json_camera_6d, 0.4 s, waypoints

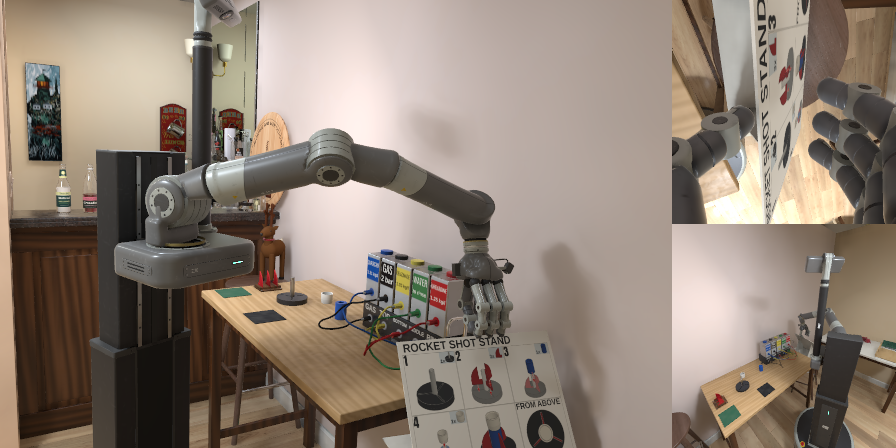R 346 244 1238, 3 99 -11, 28 -11 -95, 49, tips 0 -38 176, 30 35 178, 0 35 178, -30 35 178. Base. Camera 622, 5 -99 -15
{"arm": {"position": [0.346, 0.244, 1.238], "rotation": [0.959, 0.001, 0.284, 0.282, -0.114, -0.953], "gripper": 0.049, "thumb": [0.000, -0.038, 0.176], "index": [0.030, 0.035, 0.178], "middle": [0.000, 0.035, 0.178], "ring": [-0.030, 0.035, 0.178]}, "base": [0.000, 0.000, 0.000]}

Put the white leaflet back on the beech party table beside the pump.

{"arm": {"position": [0.343, 0.290, 1.245], "rotation": [0.959, 0.002, 0.285, 0.283, -0.113, -0.952], "gripper": 0.034, "thumb": [0.000, -0.029, 0.176], "index": [0.030, 0.026, 0.178], "middle": [0.000, 0.027, 0.178], "ring": [-0.030, 0.027, 0.178]}, "base": [0.000, 0.000, 0.000]}
